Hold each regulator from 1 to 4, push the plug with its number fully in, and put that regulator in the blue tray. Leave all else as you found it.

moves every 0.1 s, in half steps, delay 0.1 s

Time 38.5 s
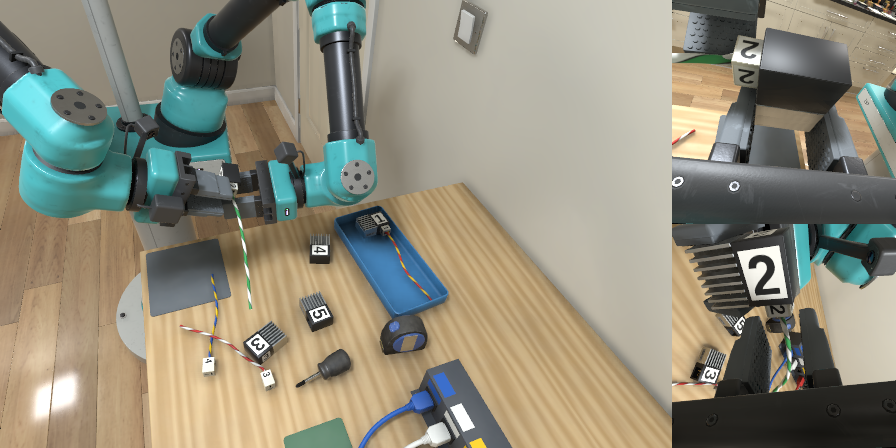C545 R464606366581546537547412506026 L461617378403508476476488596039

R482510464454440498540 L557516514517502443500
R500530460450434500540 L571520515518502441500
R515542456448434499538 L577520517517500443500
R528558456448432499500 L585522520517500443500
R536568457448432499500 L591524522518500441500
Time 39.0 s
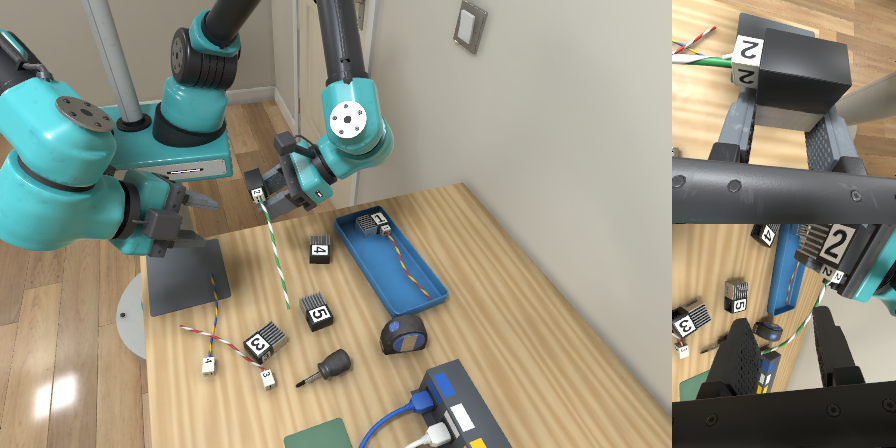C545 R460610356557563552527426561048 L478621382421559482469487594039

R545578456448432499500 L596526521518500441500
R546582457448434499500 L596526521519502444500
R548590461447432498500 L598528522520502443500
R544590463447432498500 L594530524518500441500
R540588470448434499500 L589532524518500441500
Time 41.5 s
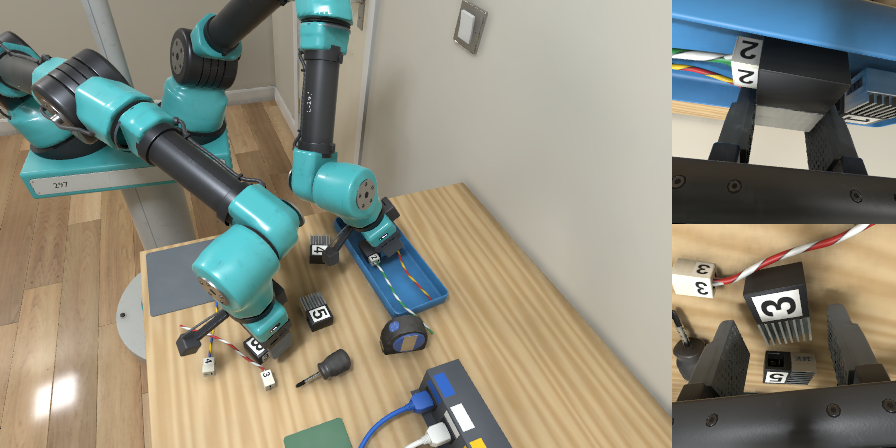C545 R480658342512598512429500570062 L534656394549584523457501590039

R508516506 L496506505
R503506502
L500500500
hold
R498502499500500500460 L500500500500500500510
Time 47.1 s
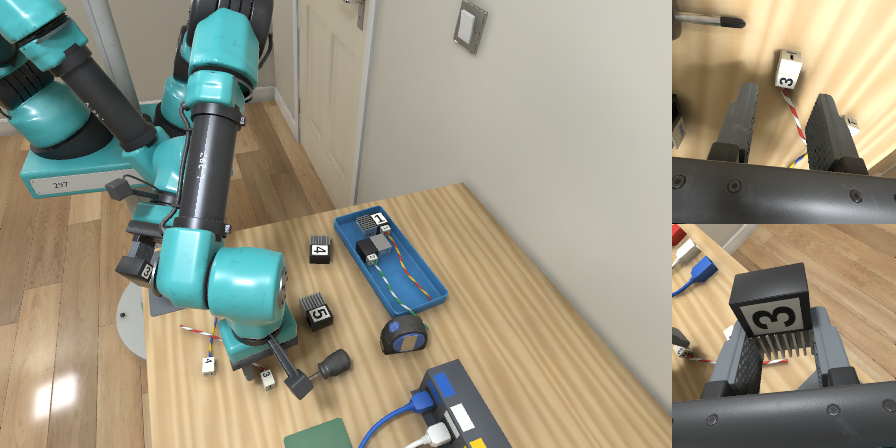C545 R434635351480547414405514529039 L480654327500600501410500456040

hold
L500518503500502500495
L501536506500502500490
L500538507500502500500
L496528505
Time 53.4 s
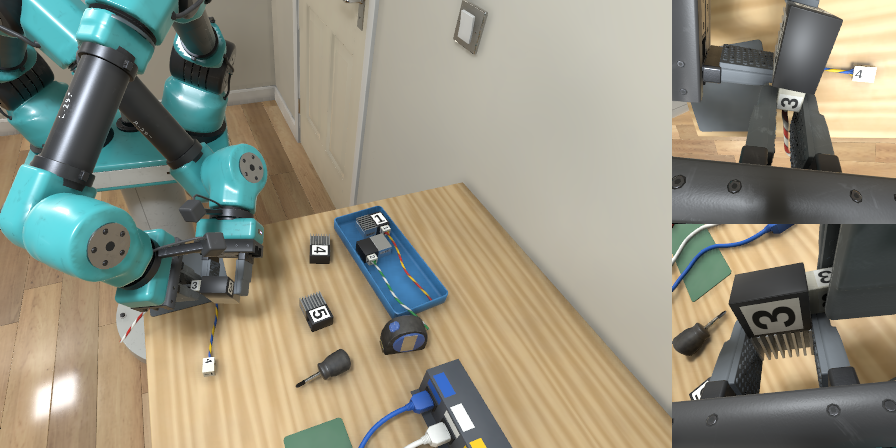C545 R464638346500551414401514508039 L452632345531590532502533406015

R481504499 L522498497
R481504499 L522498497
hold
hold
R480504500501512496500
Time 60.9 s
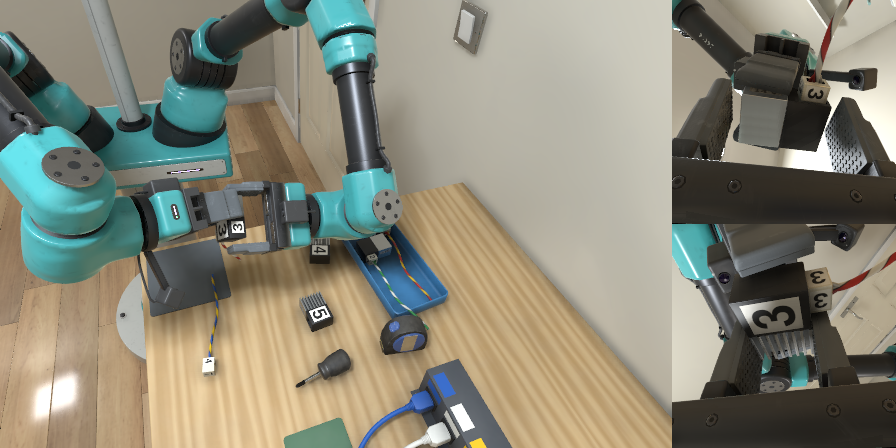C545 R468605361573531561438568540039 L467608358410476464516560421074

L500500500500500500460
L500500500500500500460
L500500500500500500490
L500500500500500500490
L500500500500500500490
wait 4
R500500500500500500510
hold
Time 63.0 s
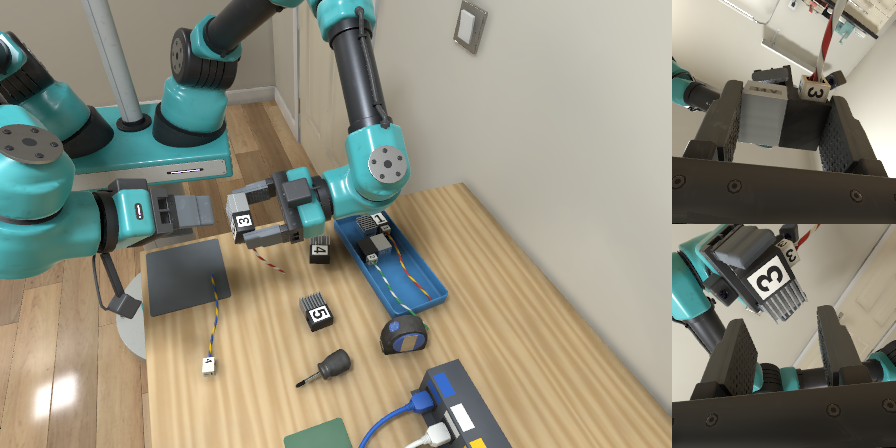C545 R459603353570547554431566531049 L472609360406517470534529411059

R520542520446506540500 L559490518475512437500
R530546530446508540500 L566492521475514437500
R533548532447508538500 L571500522479518437500
R537548534447506538500 L574510525481522439500
R538546536448506536500 L577518524481524441500
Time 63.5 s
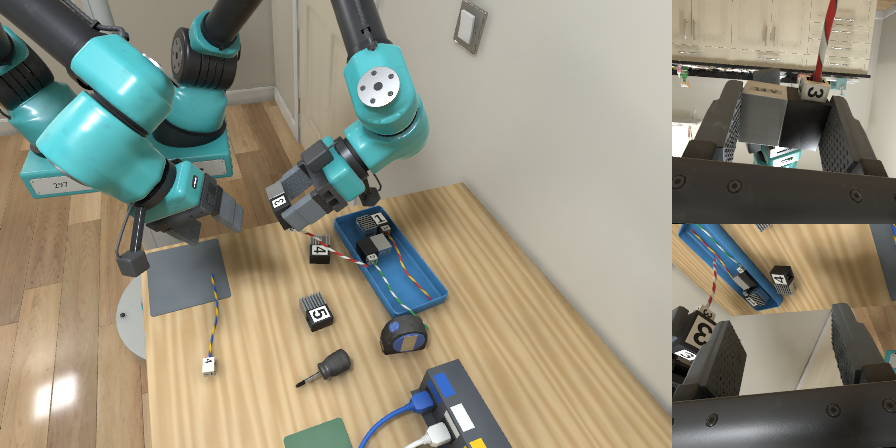C545 R464614358548586517412547508068 L489608365426561472526488404059

R537542534451506533500 L577524524483526445500
R532536531452506532500 L574530525485528447500
R528530526452506532500 L575540526488532446500
R522524521452506532500 L578546525489536447500
R515516513459506529500 L580556527490542446500
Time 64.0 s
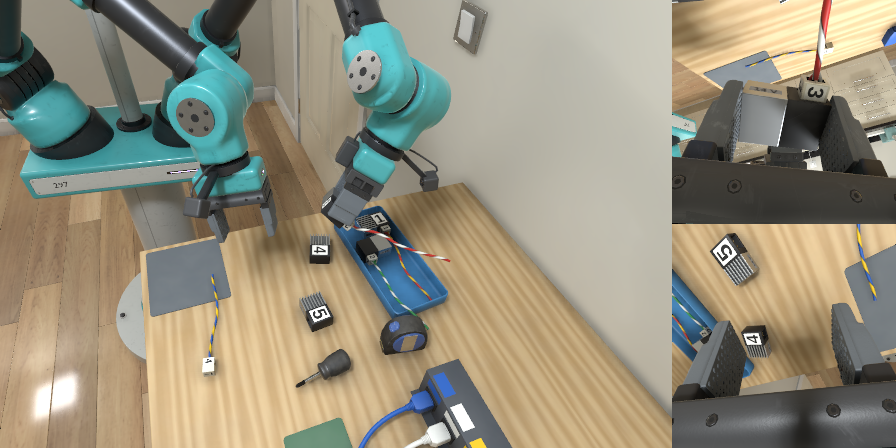C545 R473625367515594470401515498068 L512616372462589476484468407059

R508508506466504522500 L581564528492548444500
R503502500478502513500 L578568525495554446500
L571572522495560449500
R500500500 L559574521496566452500
L545572516499570454500
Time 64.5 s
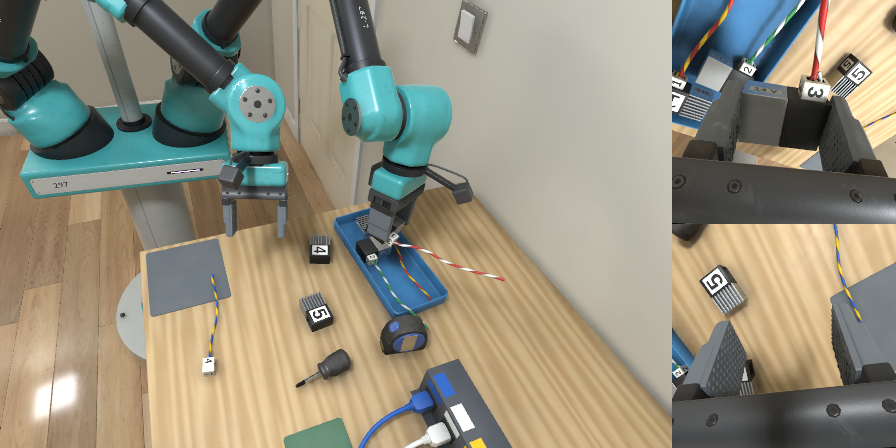C545 R475626368501586450400500498068 L531631378495598479434481427059

L530560510500562463500
L514544505501550476500
L504526505499530487500
hold
L499502502501502498500
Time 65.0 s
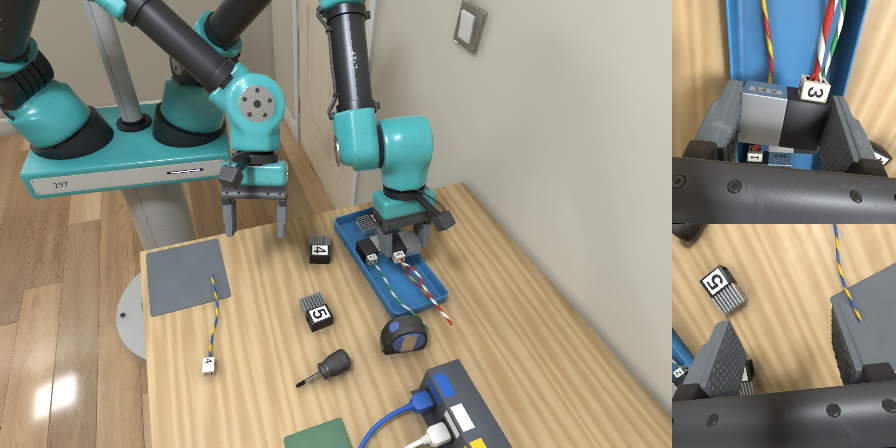C545 R474626368501587450400500498068 L538644380513596476405505469059

hold
hold
L498528499500502500500
L497552498500506500500
L498556499
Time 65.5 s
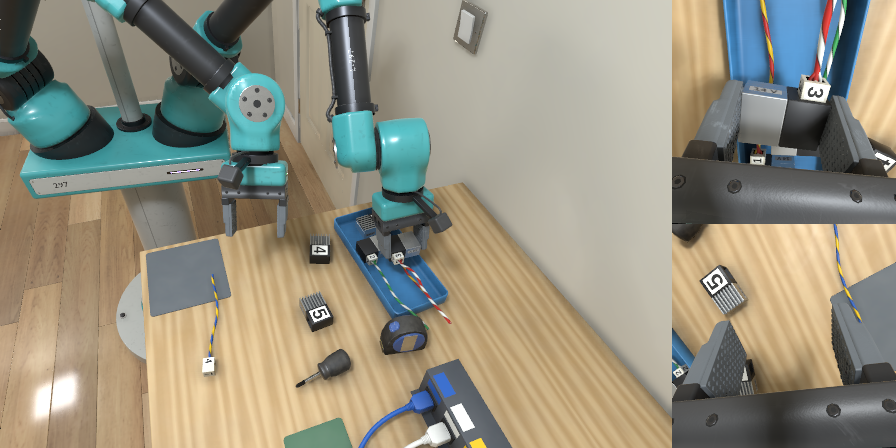C545 R474626368501587450400500498068 L538647380513596476405506471059

L500544500
L500534500
L500524500500500500510
L500512500500500500506
hold
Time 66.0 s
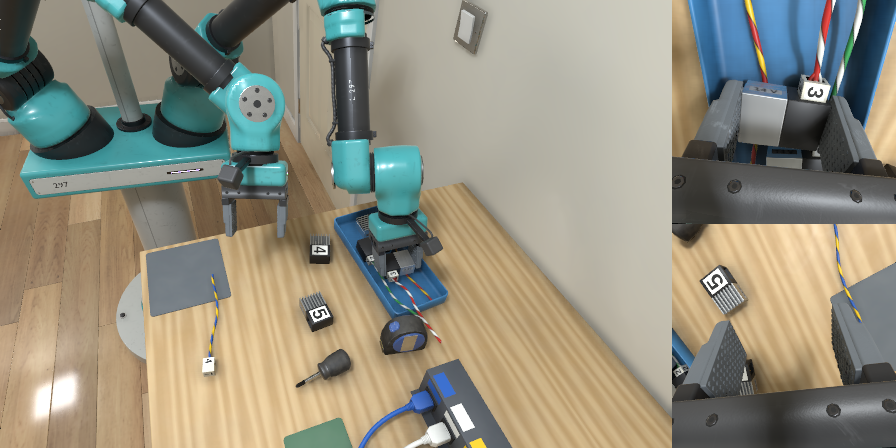C545 R474626368501587450400500498068 L538658380512596476404506473065

hold
hold
hold
L499484502
R503502502 L500466503500498500500
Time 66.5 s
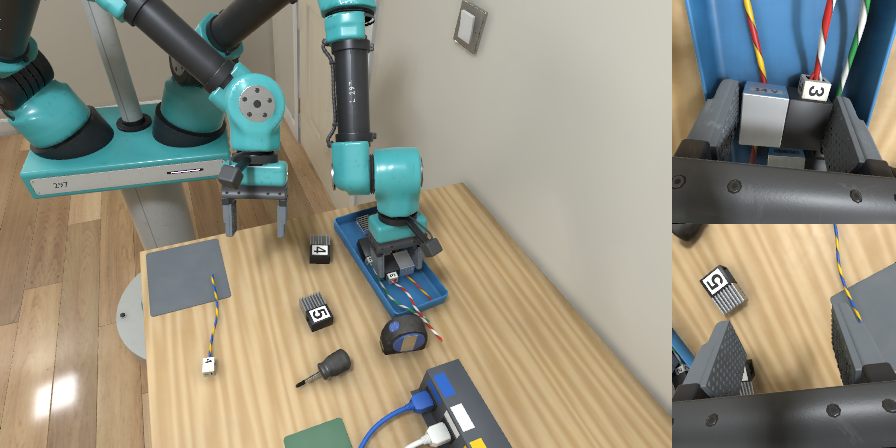C545 R474626368501587450400500498068 L538658380512596476404506473065

R521508518 L499452504502488504500
R547518534 L498448506506474512500
R569528551 L497450508509454524500
R584542562 L495454506513438537496
R585554563 L492456507511432546500
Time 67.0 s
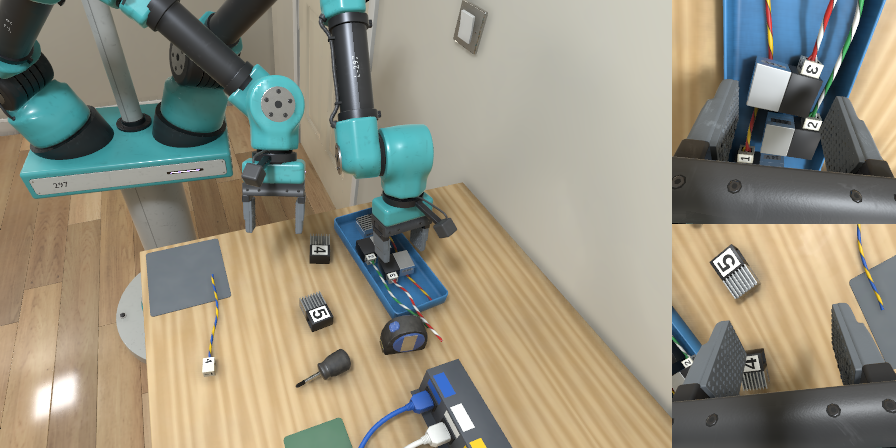C545 R483630375501587450400500499068 L538647381508598481411498455065

R577562557 L492456507510434550500
R555562540 L495456506508438553500
R529554521 L495456504506444556500
R510530507 L495458504502452558500
L498460503501456560500
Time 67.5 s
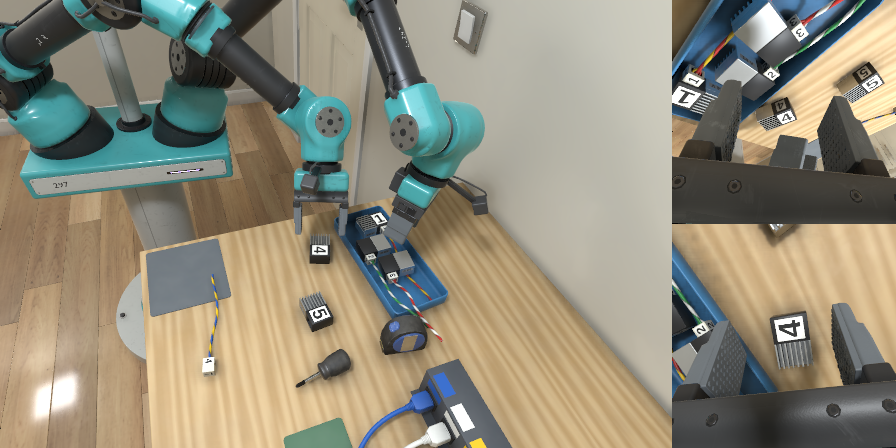C545 R500645387500586450400500499068 L536635383471594484459472413061

R500500500 L498462503499462562500
L498464503497468562500
L498466503495474564500
L499470502494478565500
L498476499491484566500
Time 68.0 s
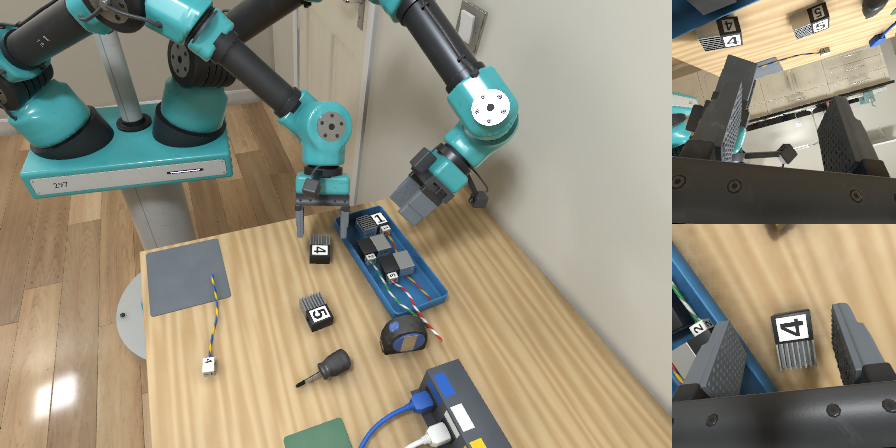C545 R500646387501587450400500498068 L535623384430562464513462408061

L500478500489488562500
L502486501490492550500
L500492503493496537500
L499498502496500522500
L500500500
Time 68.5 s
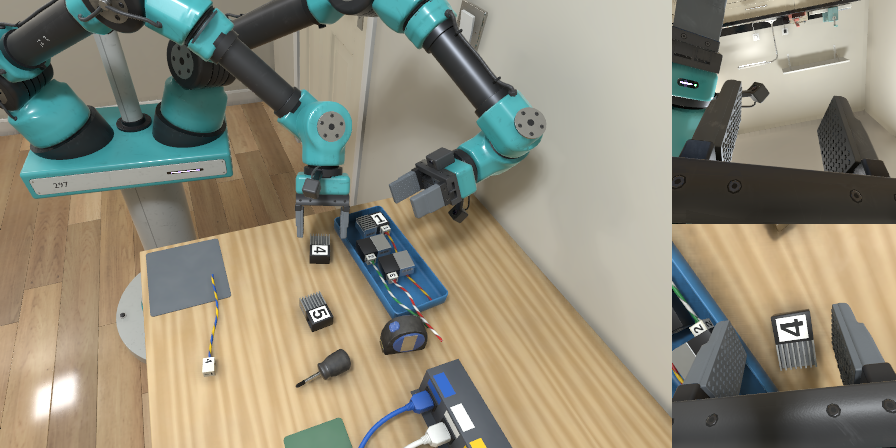C545 R500646387501587450400500498068 L534619384414525455536466413061

hold
hold
R498530496500500500497
R496560495502500501494
R496564495
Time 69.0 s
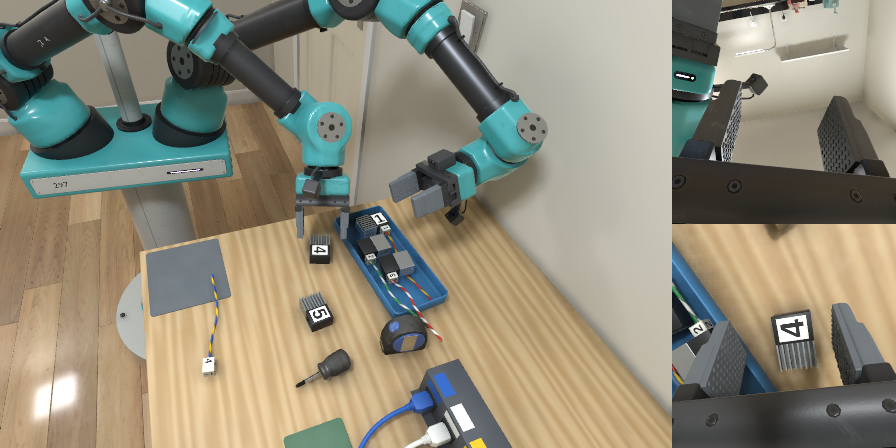C545 R500649387501586450400500498067 L534619384413521455537467413061

R498546496
R498532496
R500522497
hold
R500502500
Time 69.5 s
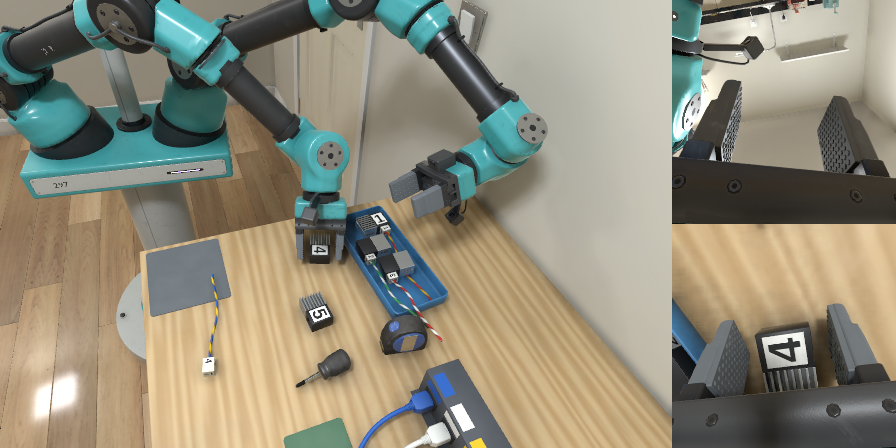C545 R500661386500587450400499499062 L534619384413521455537467413061

R500500500500498500460
R500500500500498500460
R500500500500500500460
R500500500500502500460
R500500500500500500460
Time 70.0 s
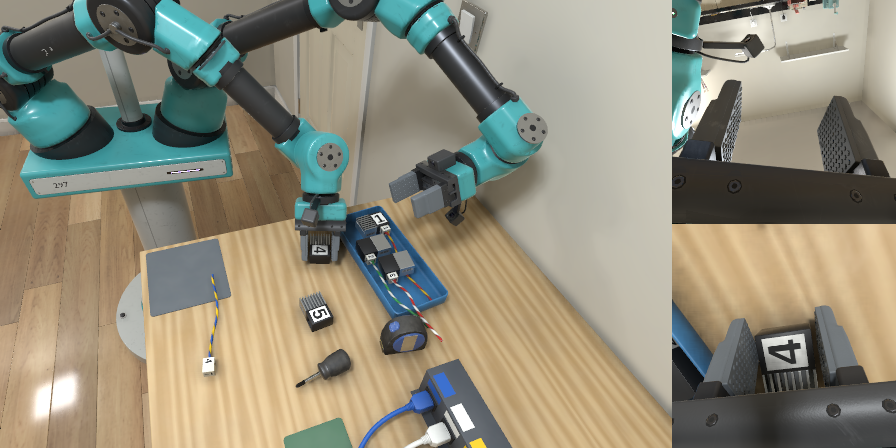C545 R500661386501587450400500498042 L534619384413521455537467413061

R500500500500500500490
R500500500500500500490
R500500500500500500490
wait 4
R500484500
R500466500
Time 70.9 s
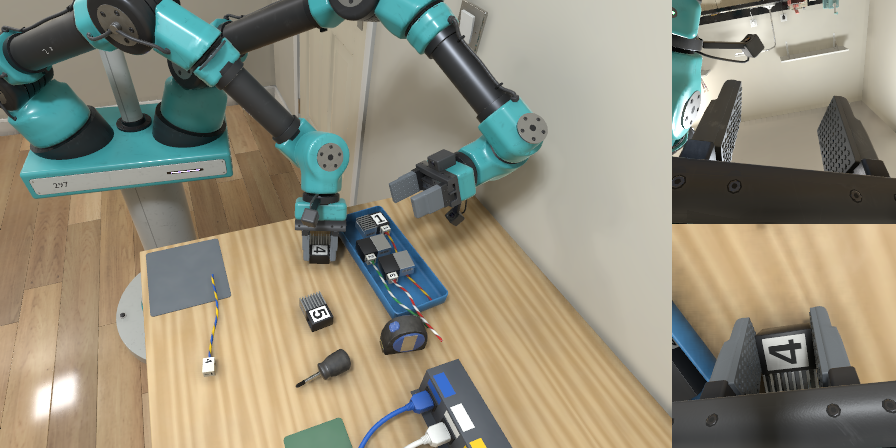C545 R500661386500587451400499498040 L534619384413521455537467413061

R497448500507504498500
R492440497518510496500 L497500500500498503500
R476432482533518492500 L478502496504488511500
R458430466546524489500 L453504490507480520500
R446434452548526488500 L419506485508476523500
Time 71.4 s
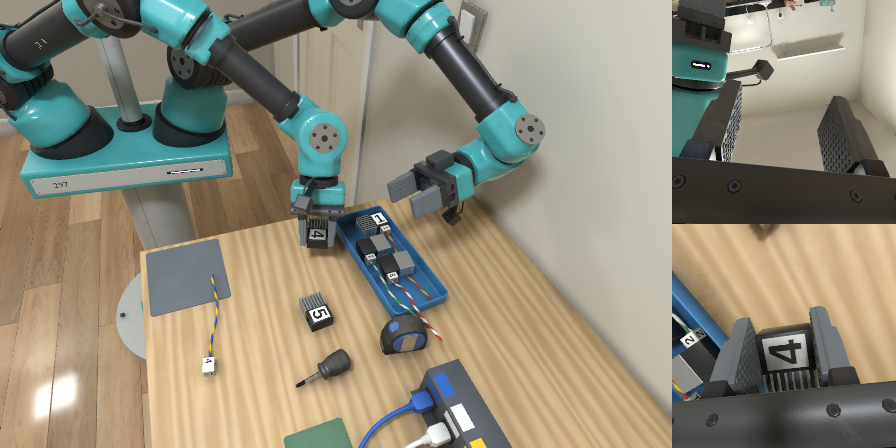C545 R497647385500593462400503505040 L533619384414519452541469414061

R438442447546524489500 L397508481506478522500
R432450440541522488500 L387506479506480522500
R430456436540520490500 L385508477506482519500
R429458435540520490500 L383506476507482518500
R429460435540522490500 L386502473507482518500
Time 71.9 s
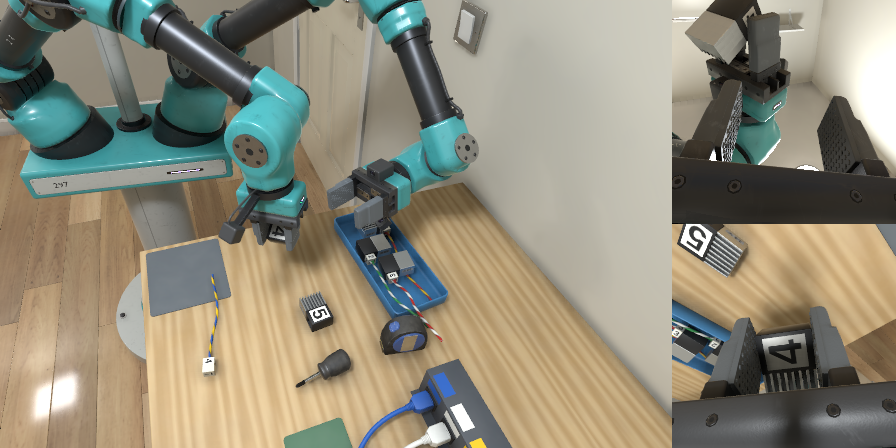C545 R481632370507600501405507529040 L506621378423505437562485423061

R428462432542522491500 L386498466506482519500
R428466432546524489500 L388492460506482519500
R436470443548526488500 L400480451507480520500
R446474452549526487500 L410472444506478522500
R468484469541520488500 L442474454504486515500
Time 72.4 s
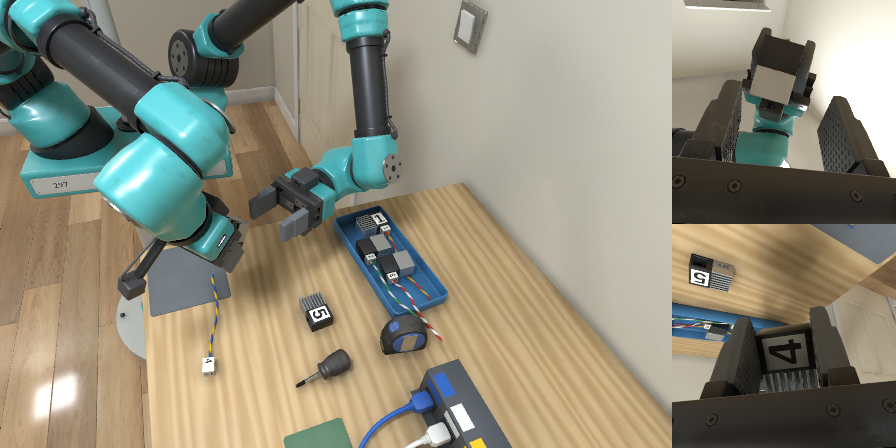C545 R462622353522590537414500551040 L476619368435496424576502435061

R486492485530514493500 L473480470
R497496498518508496500 L490488483
R498498499
L500500500
hold
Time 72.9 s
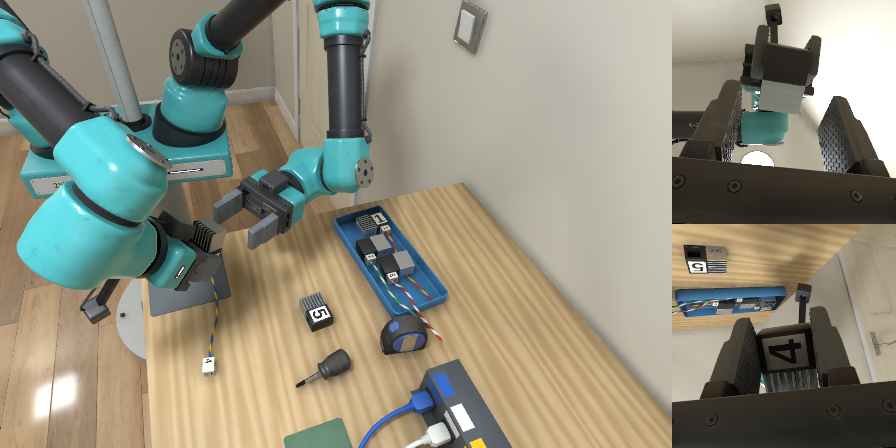C545 R458620349533578554420492560040 L467615361441493420580508440061

L500498497500500500497
L487484481
L476470462500500500495
L474468461
L481474469
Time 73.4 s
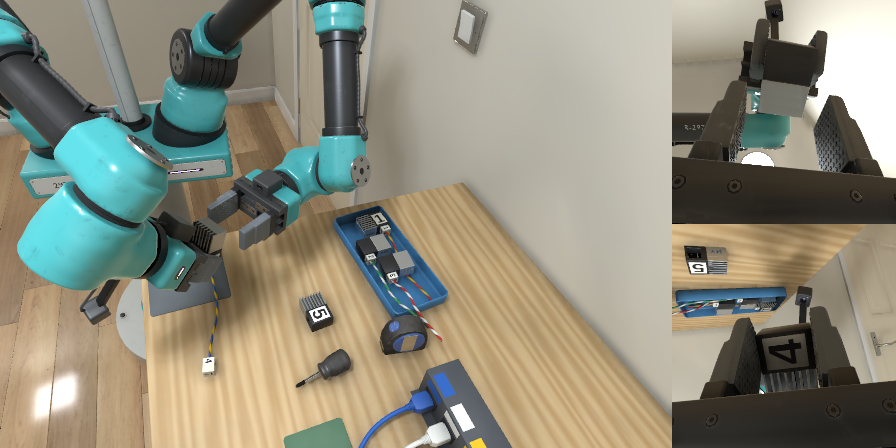C545 R458620349533578554420492560040 L465612357440493420580508440054

L485482479
L489488487
hold
hold
L503500500500500500460
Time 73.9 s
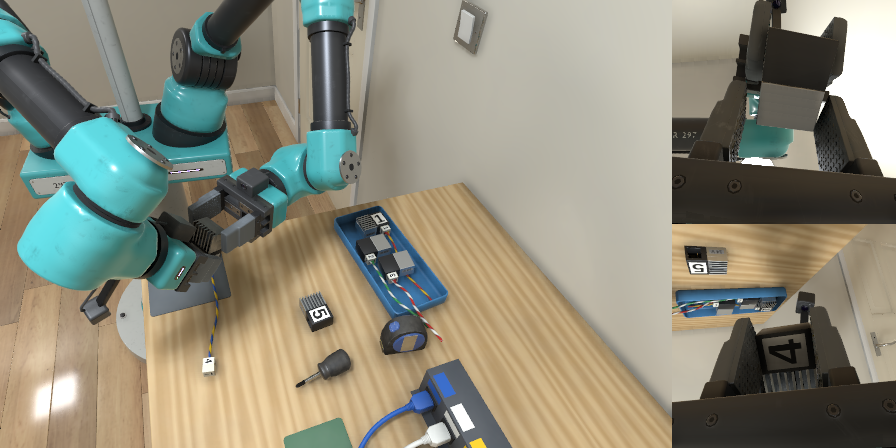C545 R458620349533578554420492560040 L461607351440493420580508440054

L501500498500500500460
L500500500500500500460
L500500500500500500460
L500500500500500500490
L500500500500500500490
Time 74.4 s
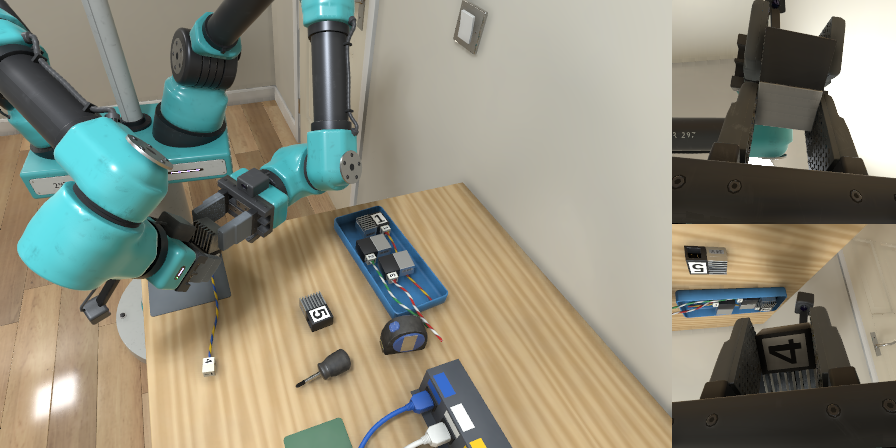C545 R458620349533578554420492560040 L462607351441493420580508440039

L499500502500500500490
hold
hold
L500500500
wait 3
R500500500500500500510
hold
hold
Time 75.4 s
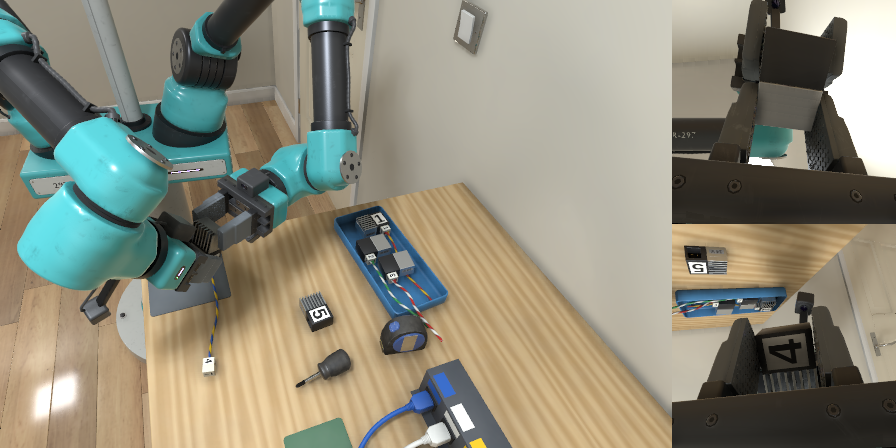C545 R458620349532578554420492559047 L461607351441493420580508440039

hold
R496494495
R492482487
R487470478 L503502500504504505500
R481460471497498500500 L510504500512514511500
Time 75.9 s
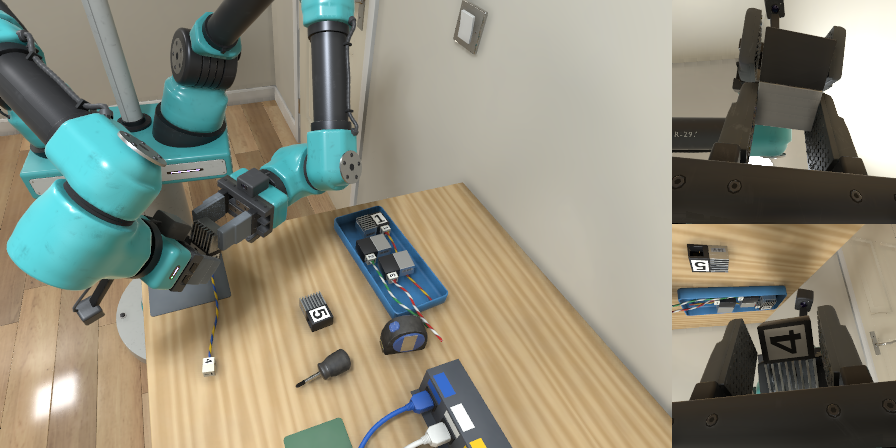C545 R456616346533578554420492560050 L462607351440493420579510439039

R481468466486486502500 L530510497520526517500
R486490462470466503500 L558516493525534523500
R494530464461452506490 L578520488528534526500
R503570470457450508500 L584522487528534523500
R511598476458450506500 L586522488527534525500
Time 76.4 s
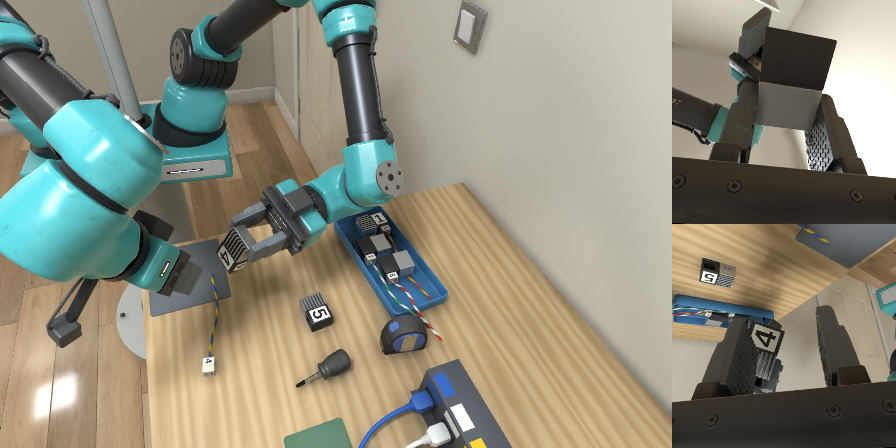C545 R453616337518589541407501538043 L475611350422496437558536427039

R516608482461454506500 L583522489528536526500
R518614486462458504500 L566518491527534525500
R516612489462458504500 L537510497522526521500
R513598492466462505500 L516502499514516515500
R508576496472468504500 L504500501505508506500
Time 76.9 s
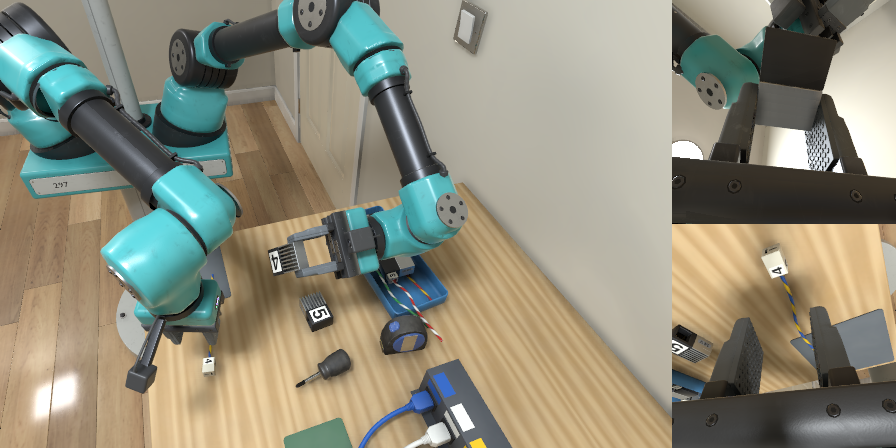C545 R457645333502599512400502497040 L492615348409490460526563426039

R504548498480478503500 L500500500
R503520500490490500500 L498498499
hold
hold
hold
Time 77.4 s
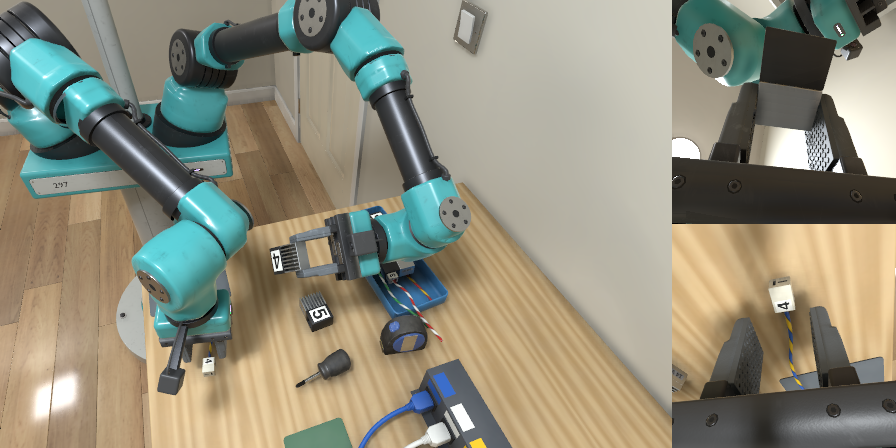C545 R458653332500600500401500484040 L492615348408490462523564426039

R496524505500498500496
R494546511500496500492
R496548512
R498534509500498500500
R499524504
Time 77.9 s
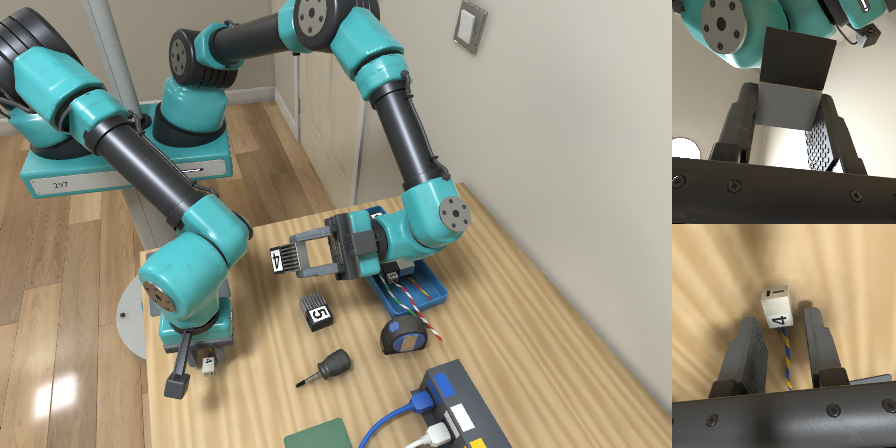C545 R457662334500600500402500482032 L492615348408490462523564426039

R499516504
hold
hold
hold
R500500500500500500468
hold
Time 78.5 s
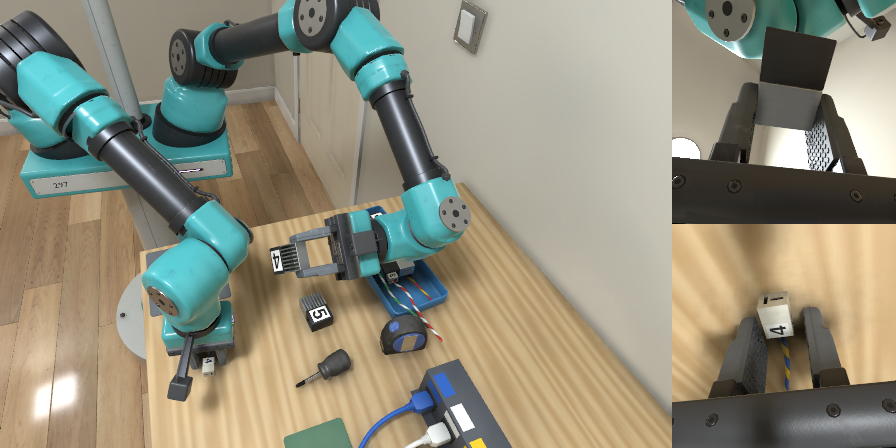C545 R457664335500600500402500481032 L492615348408490462523564426039

hold
hold
hold
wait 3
R500484500
R502464501501500498500
